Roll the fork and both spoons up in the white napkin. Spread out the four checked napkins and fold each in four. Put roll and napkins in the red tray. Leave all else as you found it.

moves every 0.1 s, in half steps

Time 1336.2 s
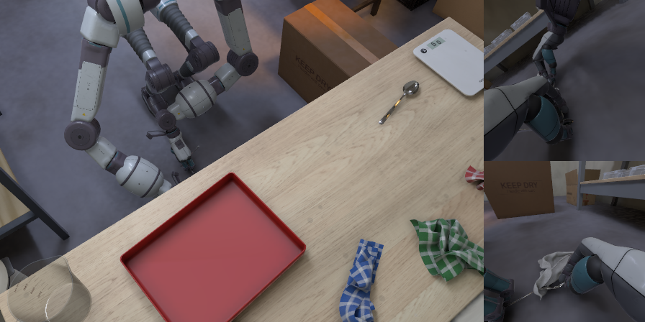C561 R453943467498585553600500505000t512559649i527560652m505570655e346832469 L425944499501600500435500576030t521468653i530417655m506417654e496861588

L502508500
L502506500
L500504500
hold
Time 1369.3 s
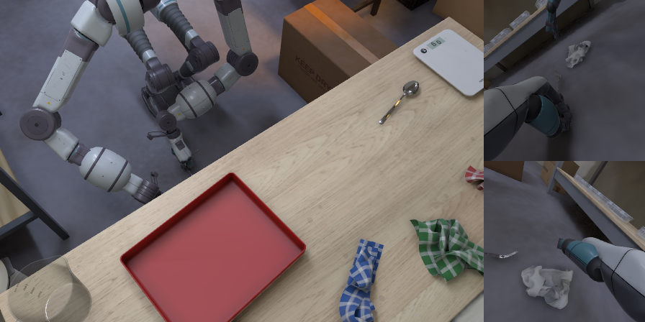C561 R433922423500600500599500485008t574614603i527641648m505643653e319807462 L425945499500600500435500576000t521452652i533439653m506433654e496861588

Rt461451495i500439499m503438440
Rt473466492i501473495 Lt509481493i498514493
Li502513494
Rt491496495i501495499m500499496
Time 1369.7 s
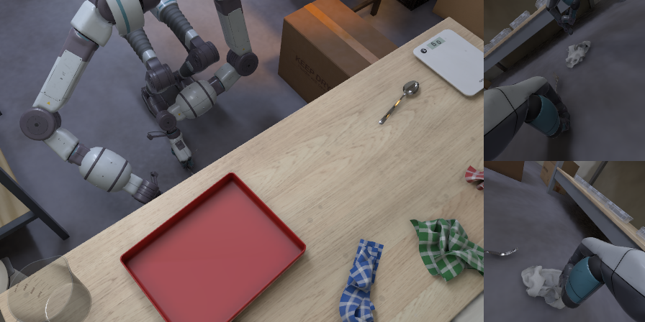C561 R433922423500600500599500485000t534558603i525563655m508555595e319807462 L425945499500600500435500576000t522453652i528436654m505433654e496861588

Rt496497497i501495499
Ri501495498 Li500515493
Ri500498499
hold
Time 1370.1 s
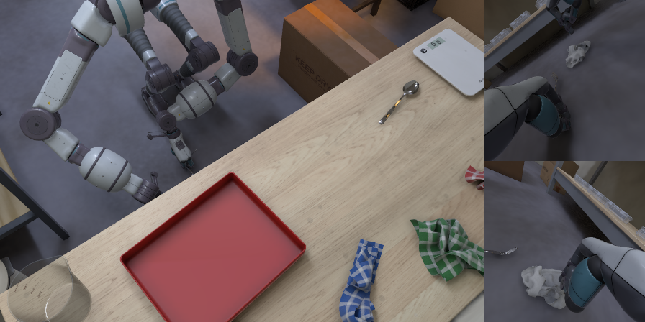C561 R433922423500600500599500485000t531554600i526559653m508554593e319807462 L425945499500600500435500576000t522452652i529436654m505433653e496861588

hold
R502500504500498500500 L506498501500504498500
R501500508500496502500 L512496503502508496500
R503498512500492502500 L518494506503512494500t506481493m501507497
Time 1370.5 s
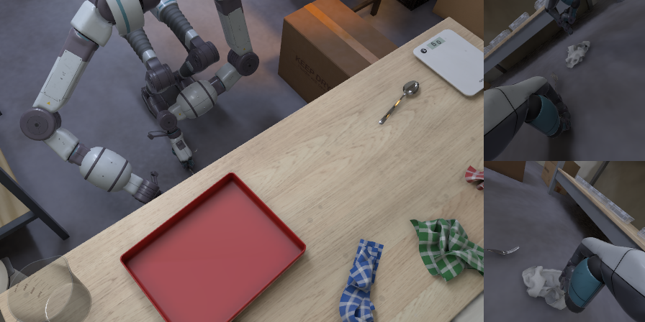C561 R433922424499600500599501486000t530554600i526559653m508554593e319807462 L426945499502600501437500577000t522452652i529436654m505433653e497860588

R504498516500490502500 L518492506505514494500
R504498518500488504500 L522492506505516492500
R504498518502488504500 L526492506505516492500e535488491
R506496521502486504500 L527490509507518491500t506478492i500517493m501508496e537486489
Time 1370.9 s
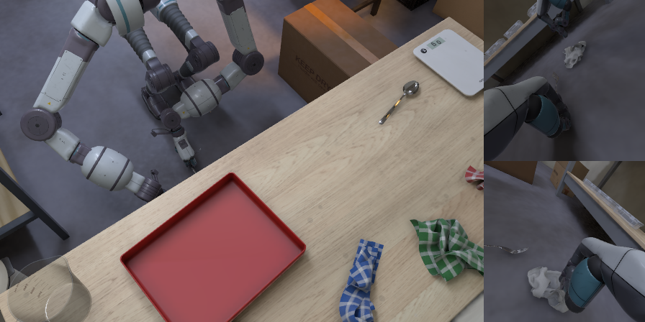C561 R434921428497600499600503494000t530554600i526559653m508554593e320807461 L431943500507600504446501584000t522452652i529436654m505433654e504858587

R506496521502486504500 L528490507507518491500t507475490i500519491m501509495e537486489
R506498523502486504500 L527492509507520491500t507472488i498522489m501510495
R506498521500486504500 L528494507505520490500t506473488
R506500521500486504500 L524496506505518490500i502520490m502510494
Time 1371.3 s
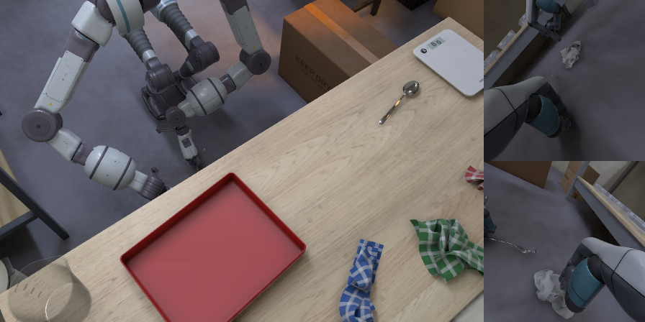C561 R435921432494600499600506504000t530554600i526559653m508554593e321807460 L437941502515599506458500591000t522452652i529436654m505434654e511856585

R506500521502488502500e509496491 L524496506505516490500i500521489
R506500521502488502500 L522498506505516490500
R506500519500488504500 L522500504505516490500
R508500521500488504500 L522500504505514490500
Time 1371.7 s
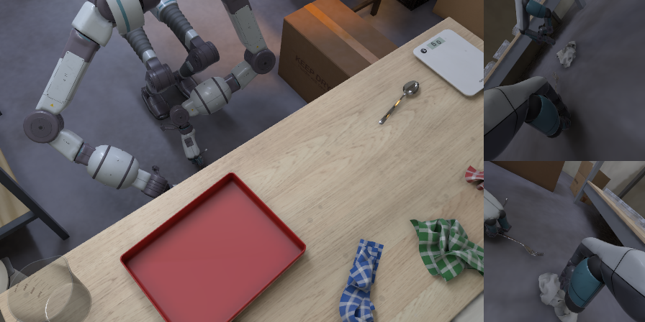C561 R436921436492600499599508513000t530554600i526559653m508554593e323806458 L442941503523597507470500595000t522451652i529436654m506433654e516853584

R506500521500488502500 L522498504503514490500e521488488
R506500521500488502500 L520498504503514488500
R506500521500490504500 L520498504503516488500
R508502521500490504500 L518500506503516488500
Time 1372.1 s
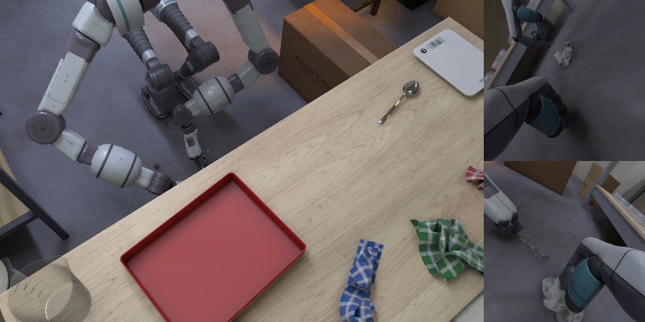C561 R438921441490599498597510522000t530554600i526559653m508554593e325807458 L447941504532595507480499598000t522451652i529436654m506433654e520851582

R508502521500488504500 L520500504501514488500
R510500521500488502500 L518500504501514490500
R508500521500490502500 L518500506501514490500
R508502521500490502500 L520500504501516488500e517488488
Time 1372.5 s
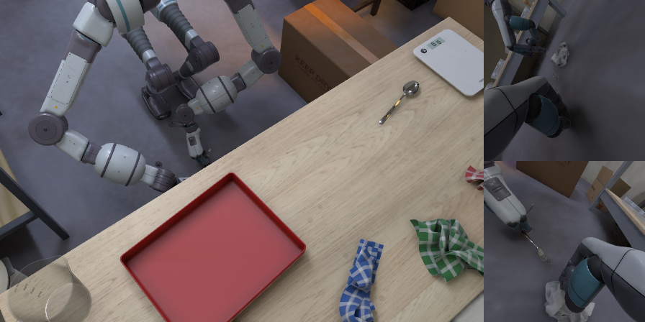C561 R439921445489599496595512529000t530554600i526559653m508554593e327808458 L451941505540592504491500600000t522451652i529436654m506433654e523849581

R508502523500488504500 L520500502501516488500e519486486
R508502523500488504500 L520500504499514488500
R508502523500490502500 L518500506499514490500
R510502521500490502500 L520500504499514490500
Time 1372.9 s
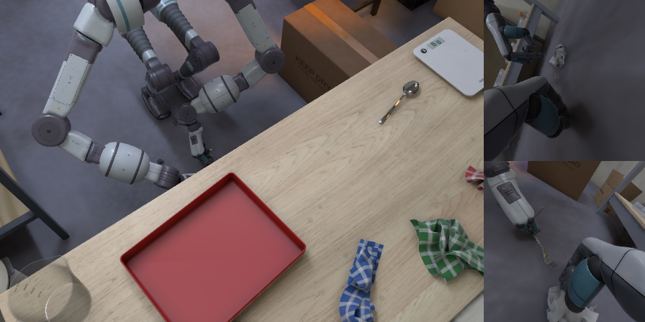C561 R441922449487599495592514536000t530554600i526559653m508554593e329810457 L455940506547588500500500600000t522451652i529436654m506433654e527847579

R510502523500488502500 L520502504501516490500
R510502523498488502500 L520502506501516490500
R510504523498488502500 L522500504499516490500e519486492
R512506525500488504500 L522502504497516490500e521484492
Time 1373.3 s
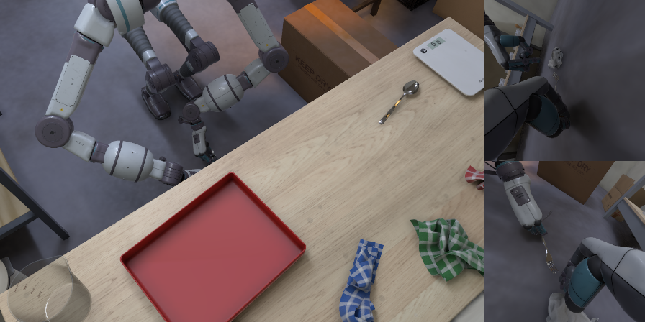C561 R443922454486599492588516544000t530554600i526559653m508554593e331812457 L460940506554584493513500599000t522451652i529436654m506433654e531844579

R513506527500488504500 L522504506497518490500
R513508529498488502500 L523504508497518488500
R513510529498488502500 L526504506497518488500
R513512529500486502500 L524506506497520488500
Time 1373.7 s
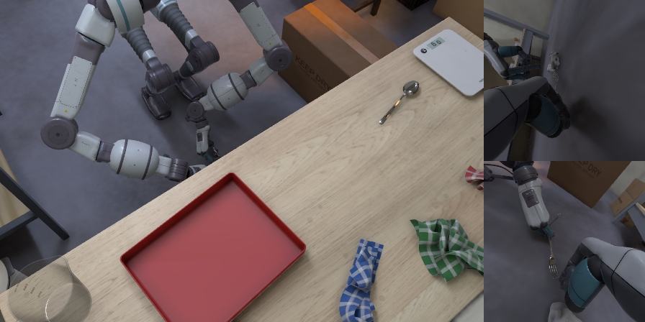C561 R445924459485598490584518551000t530554600i526559653m508554593e335814457 L465941507559579485525500597000t522451652i529436654m506433654e535841578

R515510530500486502500 L526504506497520490500
R513512527498488502500 L524504506497518490500e522484496
R513512527498490502500 L522504506497516490500e519486494
R512510525500490502500 L520506506497516492500e514488497
